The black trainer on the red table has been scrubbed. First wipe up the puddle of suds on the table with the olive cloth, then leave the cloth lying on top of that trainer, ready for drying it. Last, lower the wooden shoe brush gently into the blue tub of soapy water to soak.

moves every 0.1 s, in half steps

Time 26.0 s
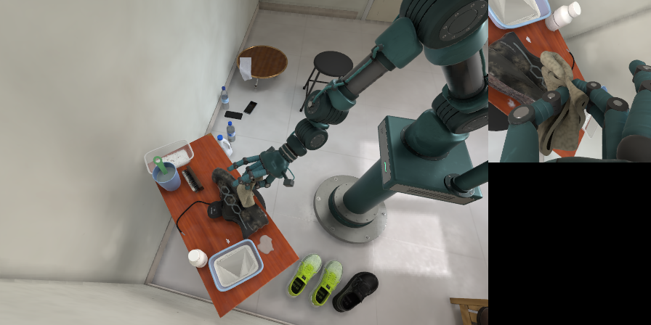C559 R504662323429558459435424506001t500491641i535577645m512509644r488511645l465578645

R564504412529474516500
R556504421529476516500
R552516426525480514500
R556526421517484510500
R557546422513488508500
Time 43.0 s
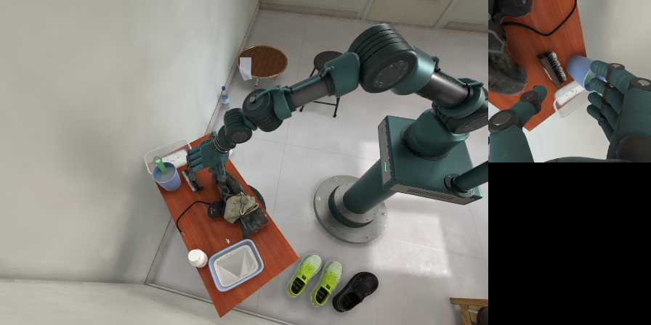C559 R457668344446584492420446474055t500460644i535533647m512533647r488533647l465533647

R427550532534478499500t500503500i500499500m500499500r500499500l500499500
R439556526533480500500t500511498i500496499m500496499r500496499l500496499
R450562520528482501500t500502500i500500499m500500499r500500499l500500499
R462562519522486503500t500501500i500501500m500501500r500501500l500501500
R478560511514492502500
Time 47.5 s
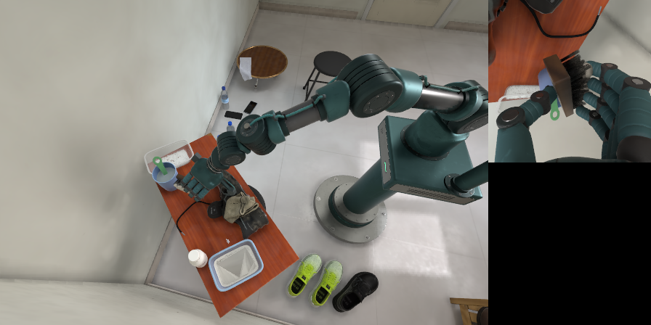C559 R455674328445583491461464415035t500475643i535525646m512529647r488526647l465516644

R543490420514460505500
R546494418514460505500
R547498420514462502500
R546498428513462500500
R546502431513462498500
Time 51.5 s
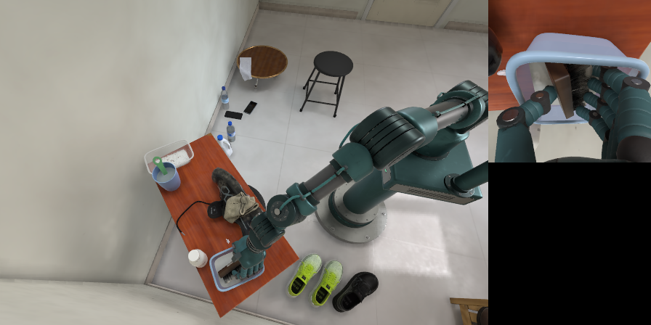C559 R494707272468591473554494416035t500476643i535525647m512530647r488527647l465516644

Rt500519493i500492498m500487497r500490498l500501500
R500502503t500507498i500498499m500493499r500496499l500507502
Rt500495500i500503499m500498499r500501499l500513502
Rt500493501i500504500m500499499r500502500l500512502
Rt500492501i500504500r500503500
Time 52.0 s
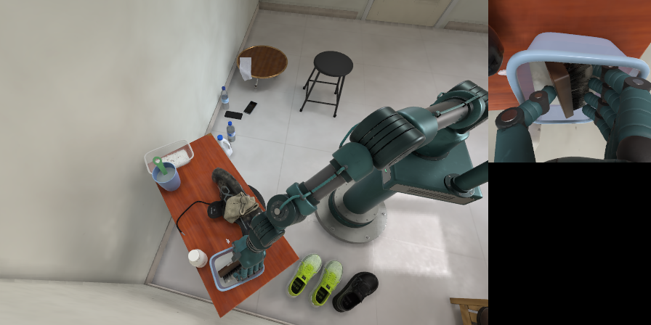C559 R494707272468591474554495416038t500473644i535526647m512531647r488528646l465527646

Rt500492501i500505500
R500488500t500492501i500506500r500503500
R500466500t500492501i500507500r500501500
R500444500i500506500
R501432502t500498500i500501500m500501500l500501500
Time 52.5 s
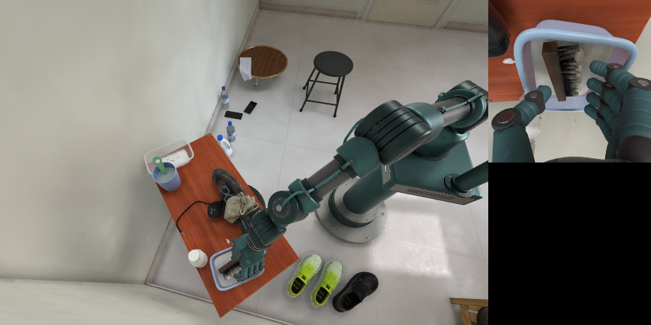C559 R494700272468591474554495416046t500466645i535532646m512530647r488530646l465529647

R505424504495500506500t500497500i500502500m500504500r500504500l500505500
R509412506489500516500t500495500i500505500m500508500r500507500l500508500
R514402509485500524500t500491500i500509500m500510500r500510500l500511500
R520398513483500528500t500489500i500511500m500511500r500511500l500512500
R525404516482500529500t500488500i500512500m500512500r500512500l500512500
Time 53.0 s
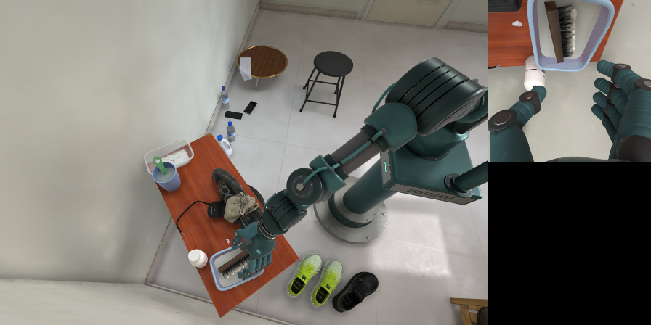C559 R497677274453581465555495417065t500458645i535542647m512541647r488541647l465542647

R529414518481500532500t500487500i500512500m500512500r500512500l500511500
R526434515485500526500t500488500i500510500m500510500r500510500l500510500
R520450510487500520500i500506500l500506500
R510472507491500512500
R504488505
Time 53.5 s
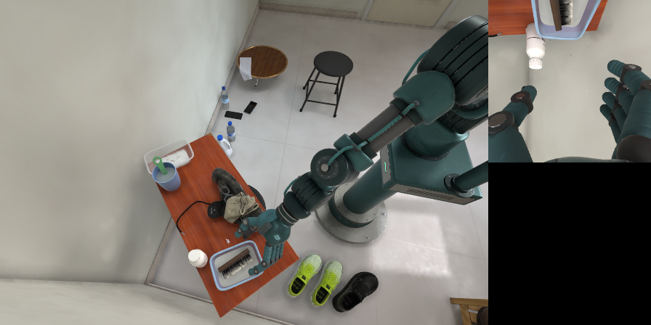C559 R502663277440567456556496417089t500446645i535553647m512553647r488553647l465552647

R500498500
hold
hold
hold
hold
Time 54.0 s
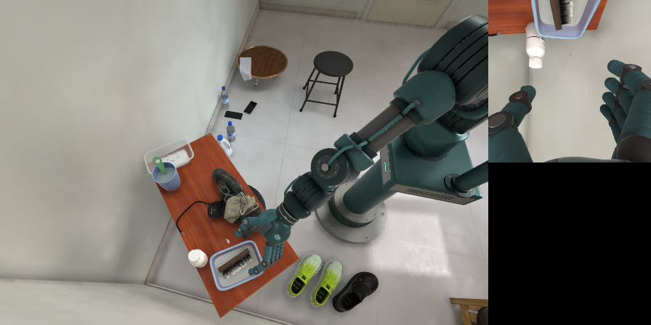C559 R502663277440567456556496417090t500445645i535553647m512553647r488553647l465552647

hold
hold
hold
hold
hold
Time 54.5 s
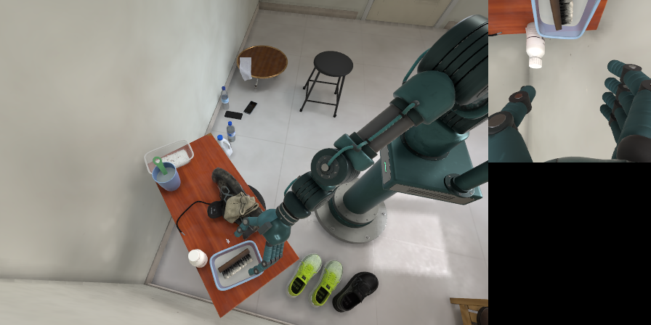C559 R502663277440567456556496417090t500445645i535553647m512553647r488553647l465552647

hold
hold
hold
hold
hold
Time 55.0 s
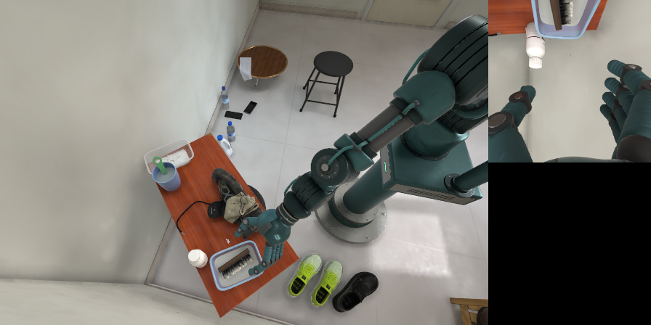C559 R502663277440567456556496417090t500445645i535553647m512553647r488553647l465552647

done
